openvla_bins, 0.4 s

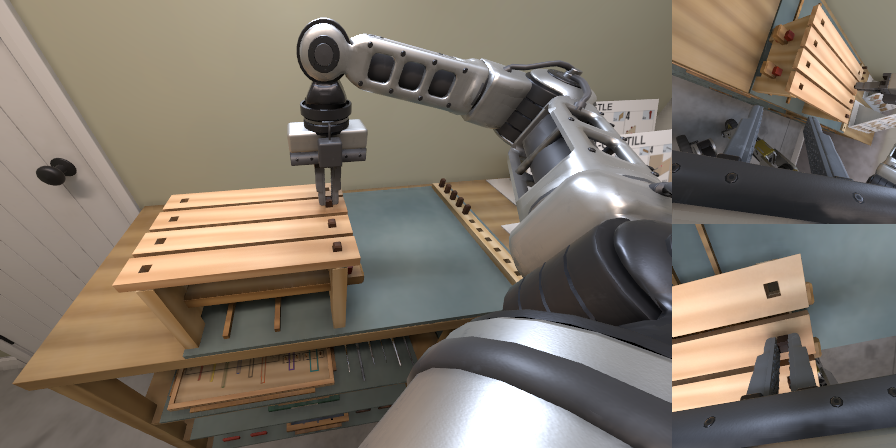R -13 -48 434, 0 76 64, 99 -10 11, 11. L -384 34 167, 42 20 88, 75 -62 -22, 44. Base. Camera 460, 0 -76 -64

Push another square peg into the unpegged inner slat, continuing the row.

128 133 132 128 128 128 0 128 128 128 128 128 128 102 128 128 128
